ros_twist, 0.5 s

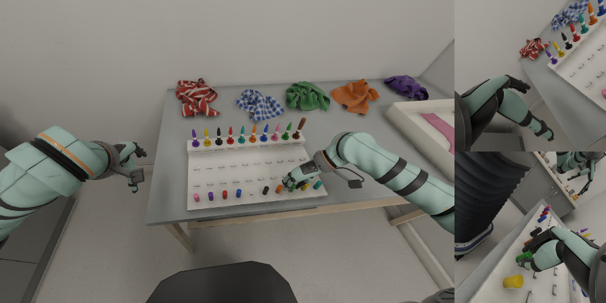R 374 -262 40, 0 0 -100, 4 100 0, 11, tips 13 27 105, 20 50 106, 6 50 106. L 399 169 177, 0 0 -100, -100 0 0, 81, tips 13 10 103, 18 -89 104, 3 -90 105. Base. Camera 151 -11 540, 61 -9 -79, -13 -99 2

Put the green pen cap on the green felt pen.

right_twist: {linear: {x: 0.006, y: -0.001, z: 0.035}, angular: {x: 0.00, y: 0.00, z: 0.00}}
right_gripper: {position: 0.000}
right_thumb: {thumb_x: 0.001, thumb_y: 0.012, thumb_z: -0.005}
right_index: {index_x: -0.001, index_y: -0.004, index_z: -0.002}
right_middle: {middle_x: -0.002, middle_y: -0.003, middle_z: -0.004}
left_twist: {linear: {x: 0.000, y: 0.000, z: 0.000}, angular: {x: 0.00, y: 0.00, z: 0.00}}
left_gripper: {position: 0.081}
left_thumb: {thumb_x: 0.000, thumb_y: 0.000, thumb_z: 0.000}
left_index: {index_x: 0.000, index_y: 0.000, index_z: 0.000}
left_middle: {middle_x: 0.000, middle_y: 0.000, middle_z: 0.000}
cmd_vel: {linear: {x: 0.000, y: 0.000}, angular: {z: 0.000}}
